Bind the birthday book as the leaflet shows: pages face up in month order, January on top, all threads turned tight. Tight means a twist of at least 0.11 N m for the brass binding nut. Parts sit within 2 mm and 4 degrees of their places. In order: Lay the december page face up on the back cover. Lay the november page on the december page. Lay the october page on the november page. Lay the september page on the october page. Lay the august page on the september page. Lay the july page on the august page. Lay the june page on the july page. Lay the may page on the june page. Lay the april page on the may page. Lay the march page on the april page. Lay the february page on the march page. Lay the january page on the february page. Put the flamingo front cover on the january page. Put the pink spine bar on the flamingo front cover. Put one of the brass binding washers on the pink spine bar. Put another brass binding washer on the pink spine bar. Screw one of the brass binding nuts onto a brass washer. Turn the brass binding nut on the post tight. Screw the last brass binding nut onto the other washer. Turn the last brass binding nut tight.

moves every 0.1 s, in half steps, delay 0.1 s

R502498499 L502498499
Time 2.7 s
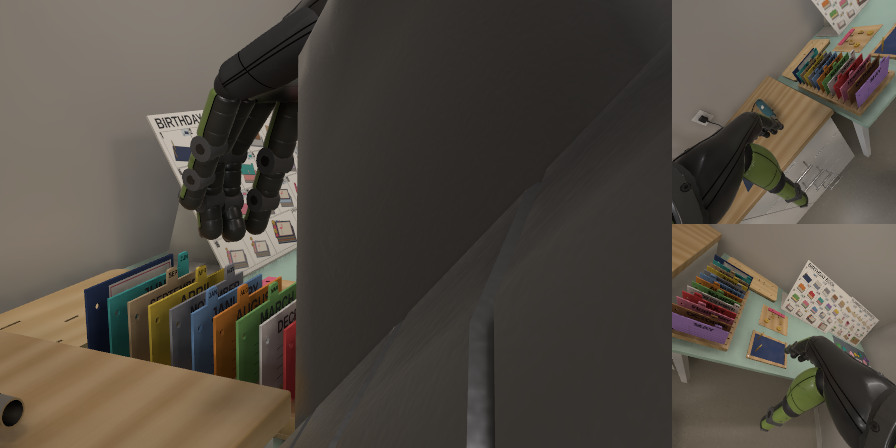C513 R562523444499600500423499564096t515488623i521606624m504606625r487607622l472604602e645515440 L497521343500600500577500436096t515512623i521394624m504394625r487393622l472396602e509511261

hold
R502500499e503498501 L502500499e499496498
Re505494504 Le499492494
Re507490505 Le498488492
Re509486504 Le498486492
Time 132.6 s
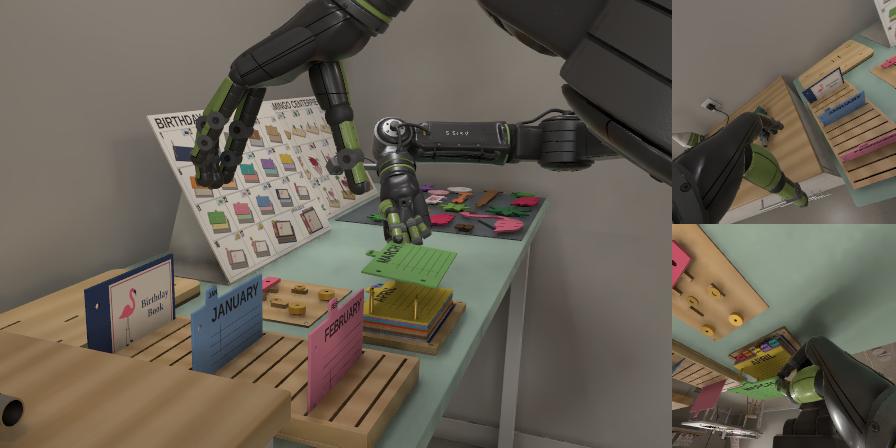C513 R523564503496513401519597512000t514540624i517552626m507545562r490543556l478541551e597531545 L489521391500600500596500471096t515512623i521394624m504394625r487393622l472396602e533498314

hold
hold
R502504499498504492500
R502512499495508487500
R501516497496506489500
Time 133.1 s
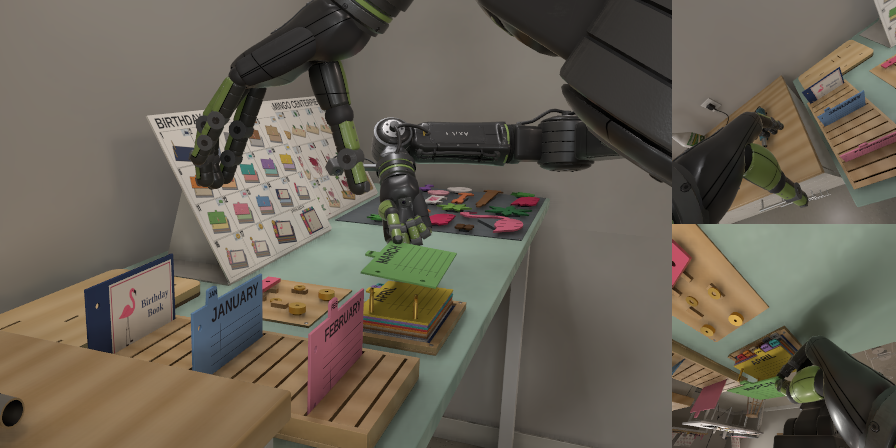C513 R523565503495513401522597511000t514540624i517552626m507545562r490543556l478541551e597531544 L489521391500600500596500471096t515512623i521394624m504394625r487393622l472396602e533498314

R501516497499504494500t509525488
R502516499
R502518499
R500520500
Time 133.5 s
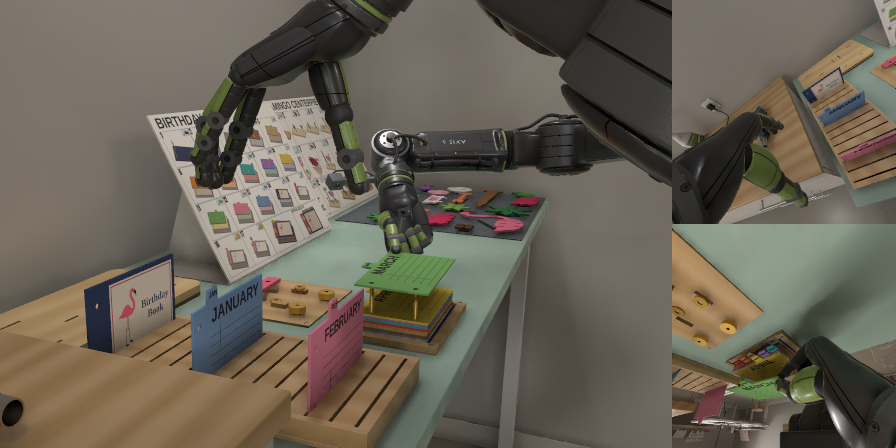C513 R523569502492511401527596509000t514540624i517552626m507545562r490543556l478541551e596533544 L489521391500600500596500471096t515512623i521394624m504394625r487393622l472396602e533498314

R500520500
R502518499e497500499
R503516498
R502508499
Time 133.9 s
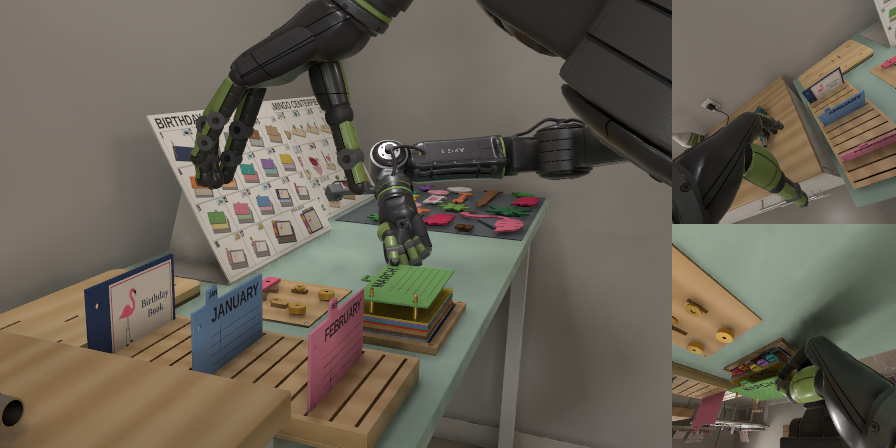C513 R523573502492511401527596509000t514540624i517552626m507545562r490543556l478541551e596534543 L489521391500600500596500471096t515512623i521394624m504394625r487393622l472396602e533498314

hold
R502498499
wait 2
R502496499504500500500
R501492497509500500500
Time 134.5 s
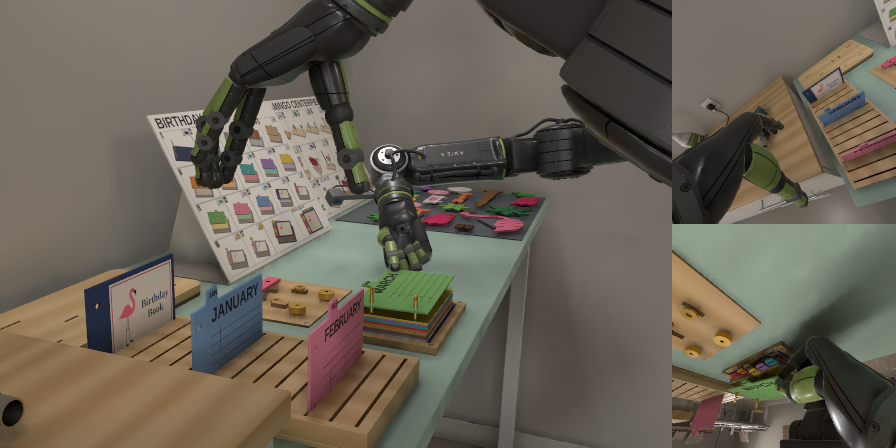C513 R523575502492511401527596509000t514540624i517552626m507545562r490543556l478541551e596535543 L489521391500600500596500471096t515512623i521394624m504394625r487393622l472396602e533498314

R501488497511500499500
R501488497513500499500
R501490497512500500500
R501492497509500500500t506519492i503482492
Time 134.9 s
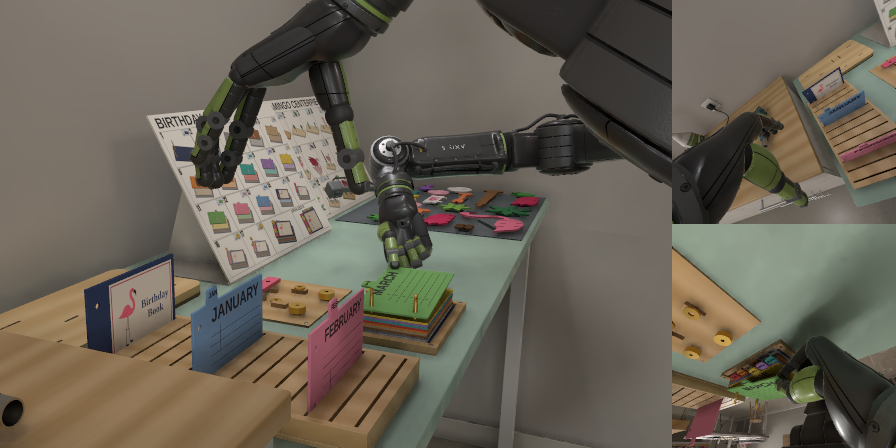C513 R523573502492520402528595517000t515540624i517552626m507545562r490543556l478541551e596532544 L489521391500600500596500471096t515512623i521394624m504394625r487393622l472396602e533498314

R502494499t502507498i501494498
Rt500499500i499501500
Rt500497500i498503500
Rt500495500i499504500
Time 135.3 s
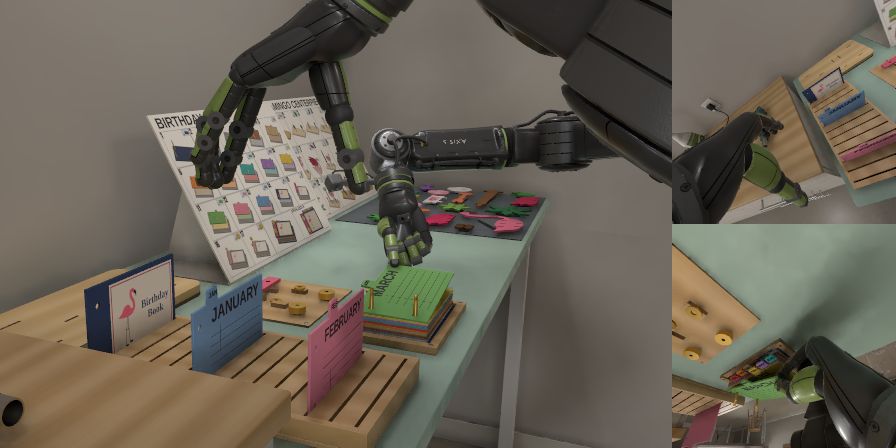C513 R523573502492523403528594520000t514539624i517553626m507545562r490543556l478541551e596531544 L489521391500600500596500471096t515512623i521394624m504394625r487393622l472396602e533498314

hold
Rt500498500
Rt500501500
hold
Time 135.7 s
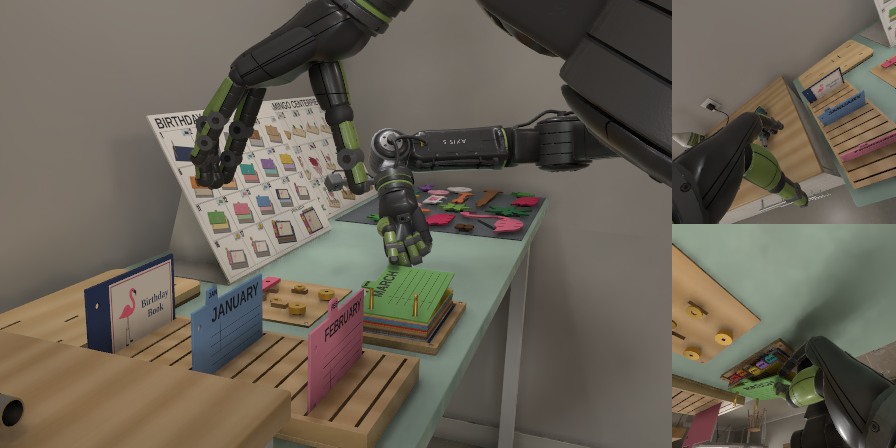C513 R523573502492523403528594520001t514535624i516557626m507545562r490543556l478541551e596531544 L489521391500600500596500471096t515512623i521394624m504394625r487393622l472396602e533498314

R503498501503500498500
R504498503509500495500
R504498507515500494500
R504498511519500494500
R507492517516500496500
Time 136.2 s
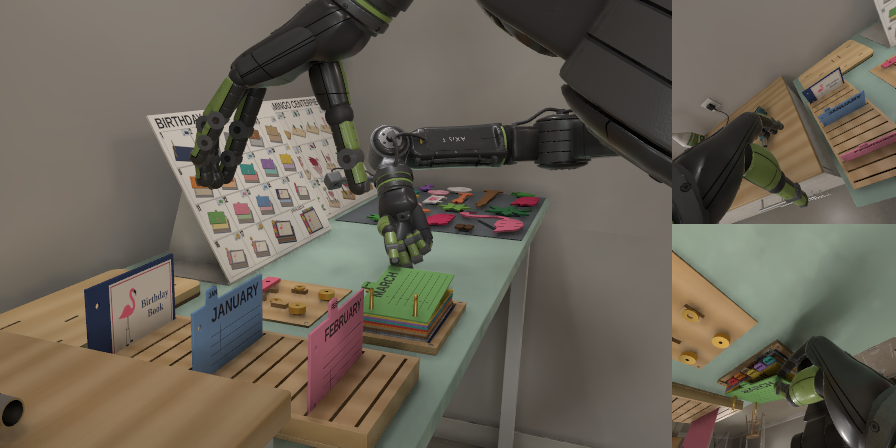C513 R523573503493529405531591526000t514536624i516557626m507545562r490543556l478541551e595530544 L489521391500600500596500471096t515512623i521394624m504394625r487393622l472396602e533498314

R510480522510500497500
R510458522i499502500m500500501r500500501l500500501
R507438512502498503500t501499500i500502499m500499505r500498504l500500503
R501438486505494520500m500497506r500499503l500499503
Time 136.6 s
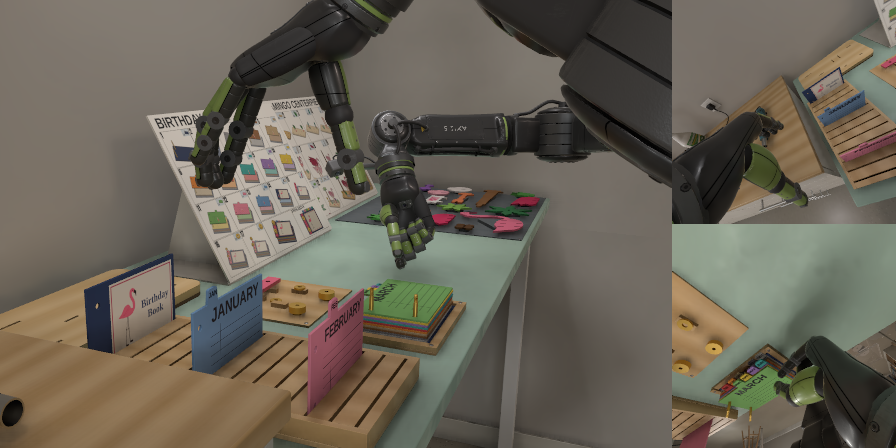C513 R524569508494537407534588533000t514536624i516557626m507545563r490543556l478541551e596527545 L489521391500600500596500471096t515512623i521394624m504394625r487393622l472396602e533498314

R496450461510490538500i500501500m500499504r500498506l501498505
R494462448512488546500m500498504l500499503
R493470447512488550500m500499504r500500504l500500503
R492476445511488551500r500500502l500500502
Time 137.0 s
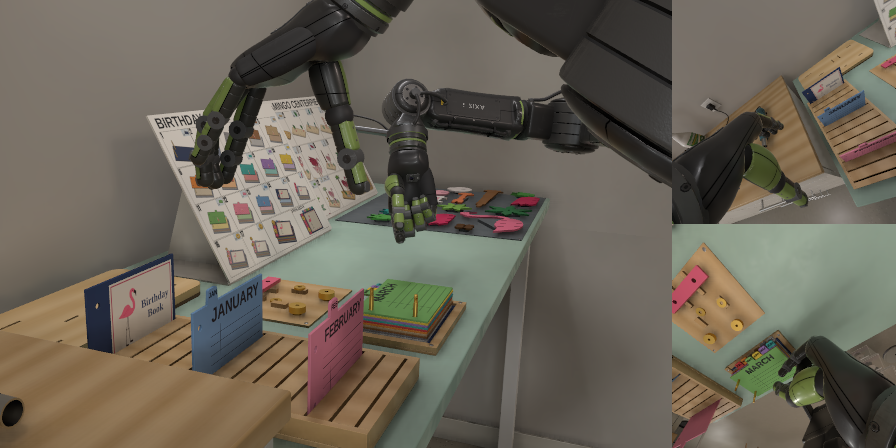C513 R524558501490542410510591541001t515536624i516559626m507543569r490540562l478540556e601524547 L489521391500600500596500471096t515512623i521394624m504394625r487393622l472396602e533498314

R494478444511488551500m499500502r500500502
R494484444511488551500m499501502r500500502
R495490446511488551500r500500502l501500501e523500503
R494494444511488551500e517502502
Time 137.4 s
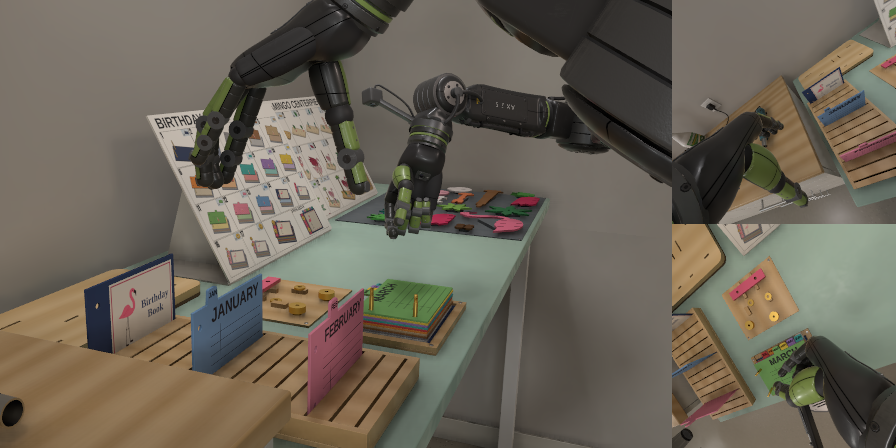C513 R521554489482545412472583548000t515536624i516559626m506542572r490540565l478540558e607524548 L489521391500600500596500471096t515512623i521394624m504394625r487393622l472396602e533498314

R495498446510490550500m500501501
R493500447510490550500
R493500447512488550500l500499501
R494500444512488550500
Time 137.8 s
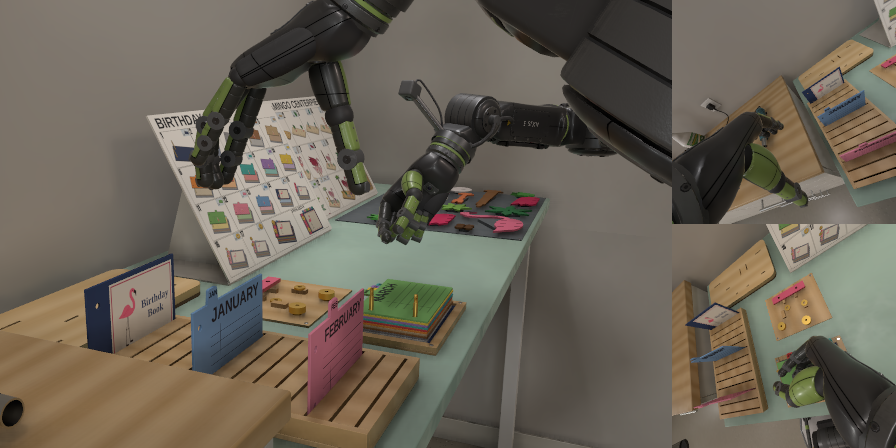C513 R519554478473543414440562550001t515536624i516559626m506544574r490540566l479540559e610526549 L489521391500600500596500471096t515512623i521394624m504394625r487393622l472396602e533498314

R494500444511488551500
R494500444511488551500
R493502447510490550500
R492506445508490543500
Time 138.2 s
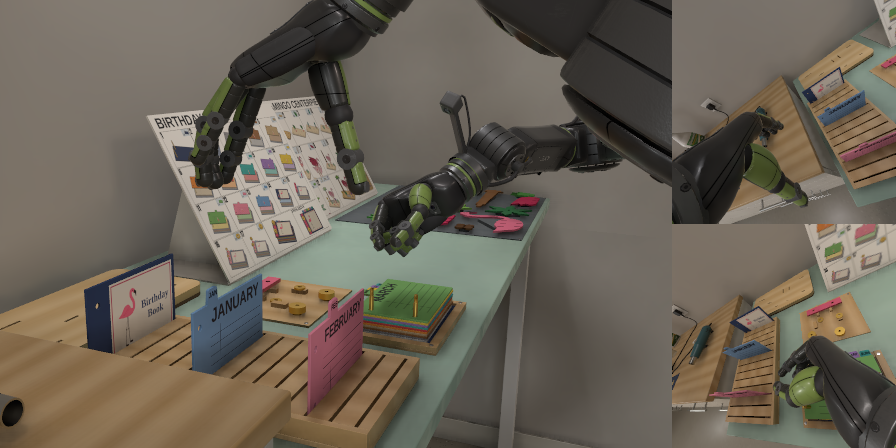C513 R517554465466540415417529547001t515536624i516559626m506544574r490540566l479539560e609533547 L489521391500600500596500471096t515512623i521394624m504394625r487393622l472396602e533498314

R488512442509492536500e479582466
R484518443507494528500e484612447
R479526443504498519500e489628428
R480530449e493614422
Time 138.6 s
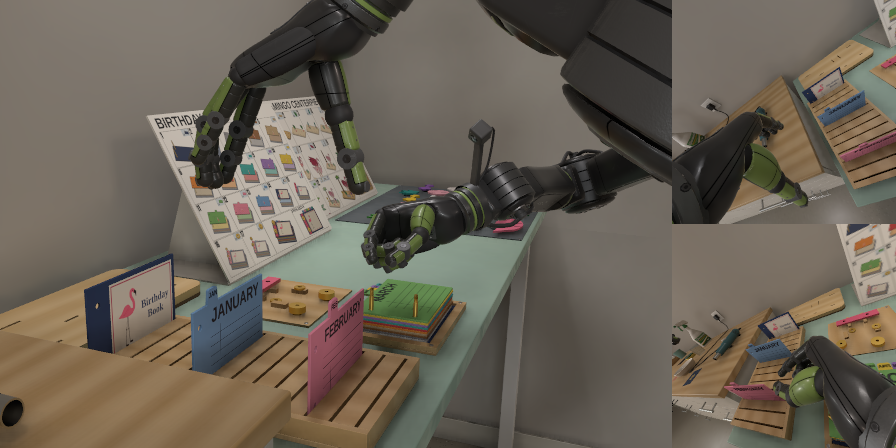C513 R514557453462535415409503542001t515536624i516559626m506544574r490540566l479539560e605551539 L489521391500600500596500471096t515512623i521394624m504394625r487393622l472396602e533498314

R484524463e494578437
R492516477e499548457
R497506490e502526476
Re502514487
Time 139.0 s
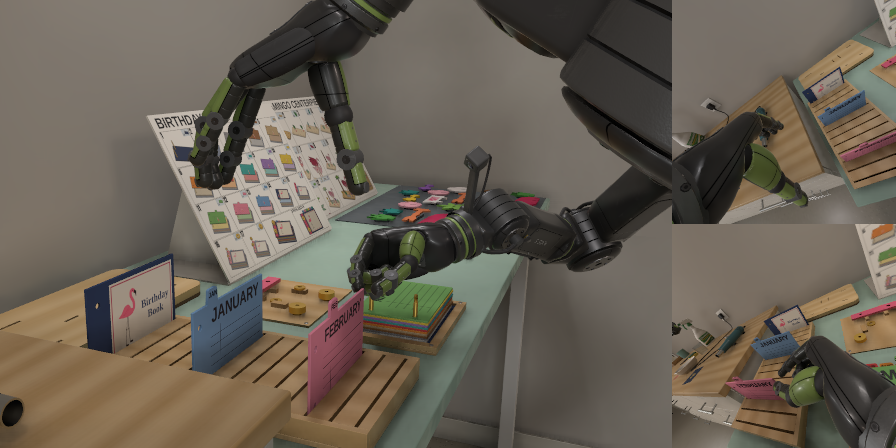C513 R510562444460534415409499542001t515536624i516559626m506544574r490540566l479539560e603569526 L489521391500600500596500471096t515512623i521394624m504394625r487393622l472396602e533498314

R503498501
hold
hold
hold
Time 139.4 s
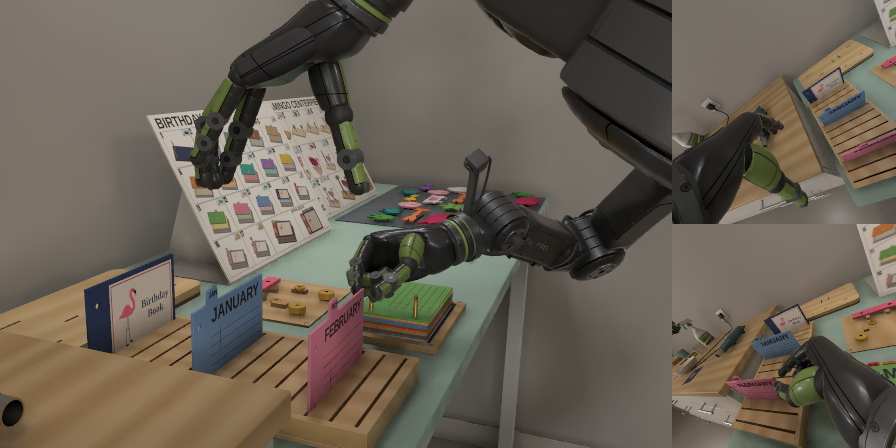C513 R510563444460534415409499542001t515536624i516559626m506544574r490540566l479539560e604571525 L489521391500600500596500471096t515512623i521394624m504394625r487393622l472396602e533498314

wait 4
R500500496
R499502489e499514482
R497504486e498522476
R497504486e498520476
R496502489e499518478
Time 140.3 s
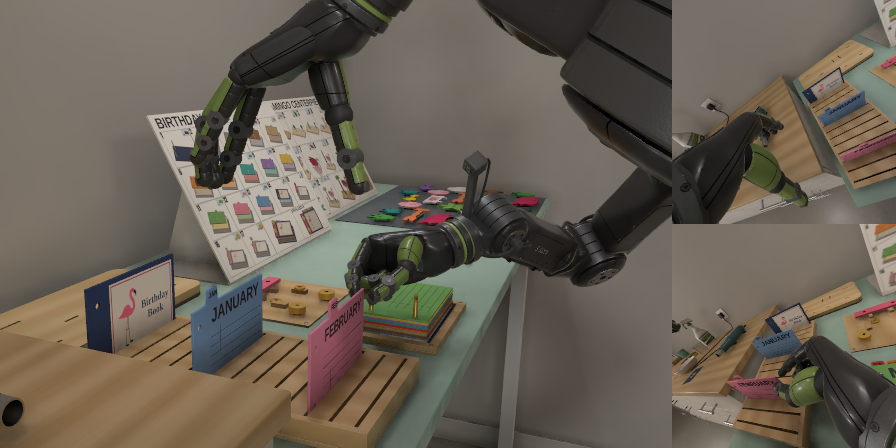C513 R509563442460534415409499542001t515536624i516559626m506544574r490540566l479539560e603574522 L489521391500600500596500471096t515512623i521394624m504394625r487393622l472396602e533498314

R498500492t500504500i501494500e501516481
R500502496e500510488
R502500499t500504500i501493499
Rt500504500i500495499
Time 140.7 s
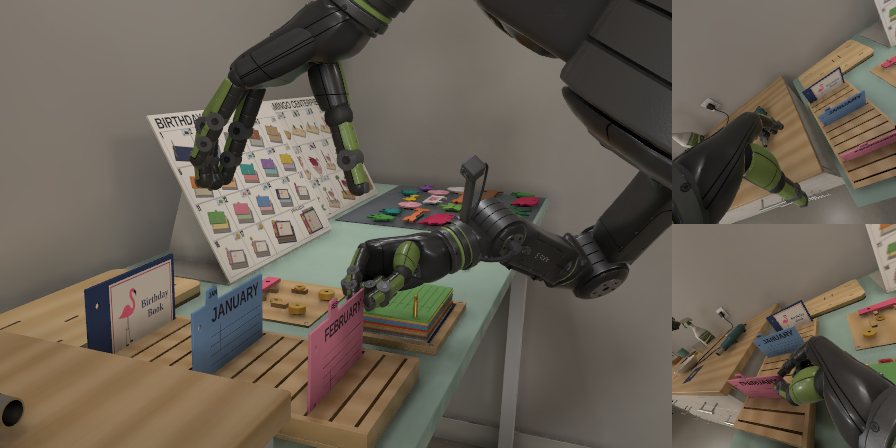C513 R508564440460534415409499542000t515538624i516555626m506544574r490540566l479539560e603577518 L489521391500600500596500471096t515512623i521394624m504394625r487393622l472396602e533498314

Rt501505498i501493498r500500499l500500499
Rt502514494i503485494m500500497r500500497l500501498
Rt503523489i505476488l501500497
Rt502524489i504476488m500500497r500500497l501501497
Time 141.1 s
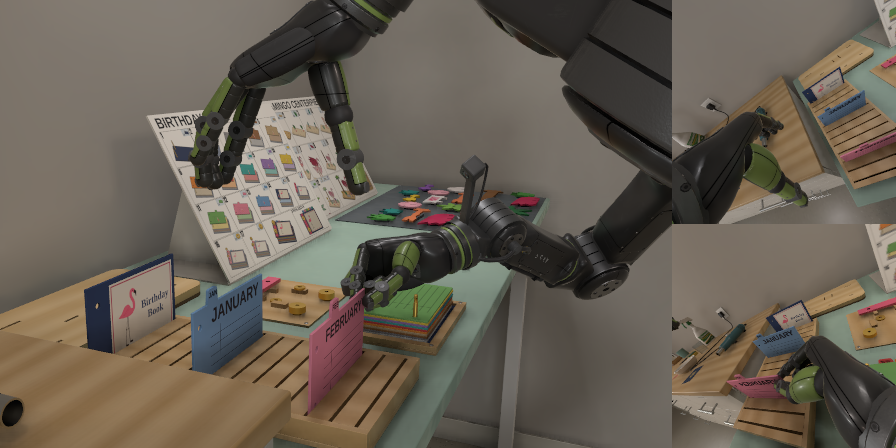C513 R508564440460534415409499542000t516539624i517552626m506544573r490540565l479539559e603577518 L489521391500600500596500471096t515512623i521394624m504394625r487393622l472396602e533498314

R503496501m500500497r500500497
R503484501t503524489m500500497l500500498
R503472501m500500497r500500497l500500498
R505460509m500500497l500500498
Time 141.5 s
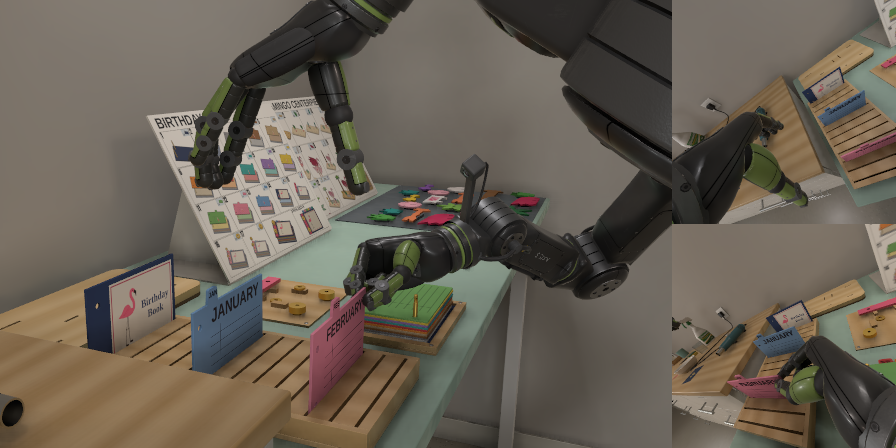C513 R508563440460534415409499542000t515540624i517552625m506544569r490540562l479540556e602577518 L489521391500600500596500471096t515512623i521394624m504394625r487393622l472396602e533498314

R509454520m500500497r500500497l500501498
R518448545
R529448568m500500497r499501498l500501498
R538448591
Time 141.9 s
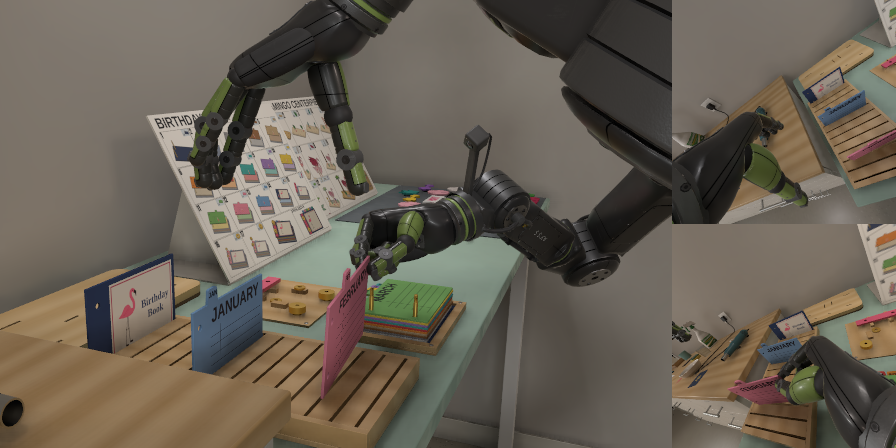C513 R510554445460534415409499542000t514540623i517552625m506544566r491540558l479540553e601572523 L489521391500600500596500471096t515512623i521394624m504394625r487393622l472396602e533498314

R544452606498498501500
R545462612m500501499r500501499l500501499
R543474609497500495500
R530486586491502475500
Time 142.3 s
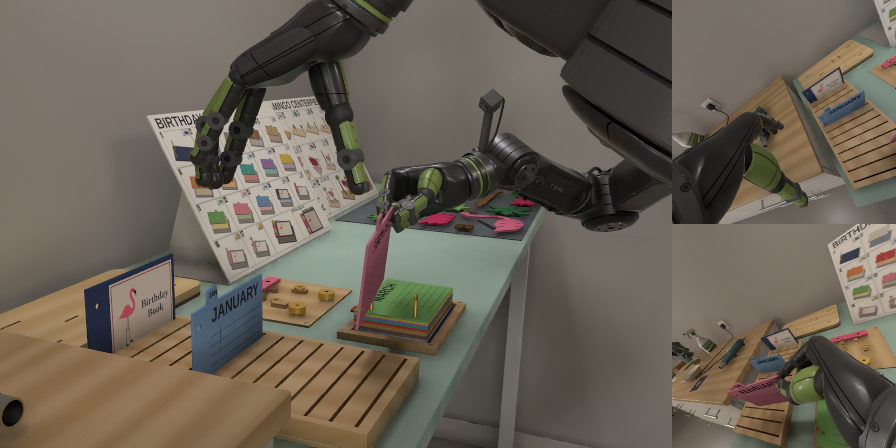C513 R517545464460534415409499542000t514540623i517552625m506544564r490541557l478541552e618552541 L489521391500600500596500471096t515512623i521394624m504394625r487393622l472396602e533498314

R514496561485504458500t505523490r500501499
R502502540483504450500
R499506531482502448500
R500506528482502448500
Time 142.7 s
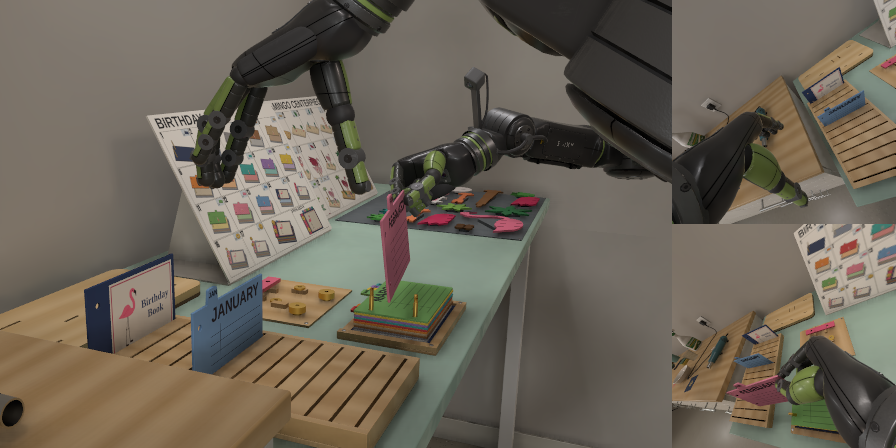C513 R523543482467536413414527544000t514540623i517552625m506545563r490542556l478542551e626534548 L489521391500600500596500471096t515512623i521394624m504394625r487393622l472396602e533498314

R501506527483504450500
R500508525483504450500
R500512525483504450500
R500516525483502450500
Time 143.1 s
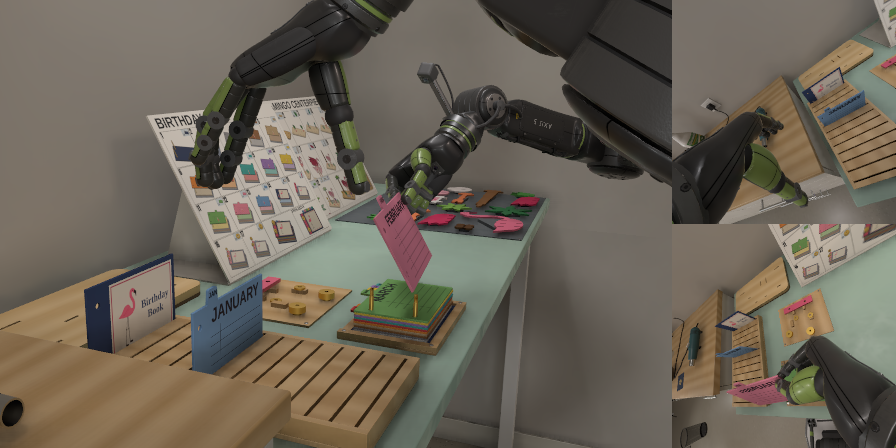C513 R523545488478534409433563540000t514540623i517552625m506545563r490542556l478542551e620535548 L489521391500600500596500471096t515512623i521394624m504394625r487393622l472396602e533498314

R501520527483502450500
R501524527483504450500
R501526527485504449500
R501528527485504449500
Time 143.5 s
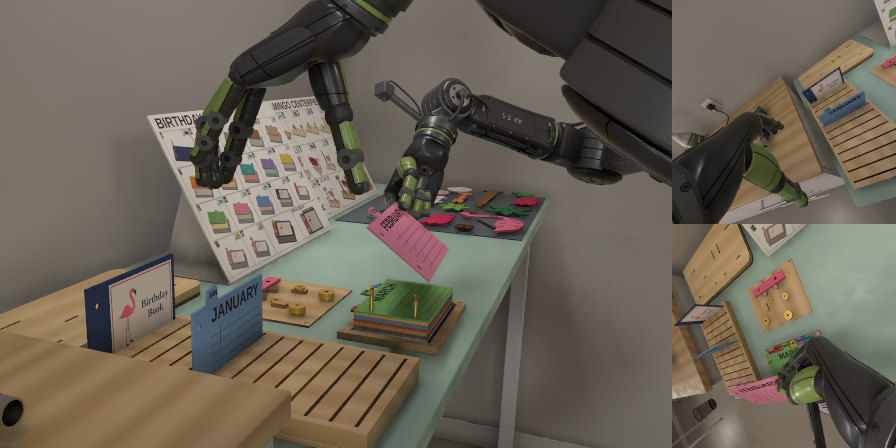C513 R523550494487527405463588530000t514540623i517552625m506545563r490542556l478542551e611537547 L489521391500600500596500471096t515512623i521394624m504394625r487393622l472396602e533498314

R500528525483504450500
R500528525484502452500
R501526522484502456500
R501526518488502466500
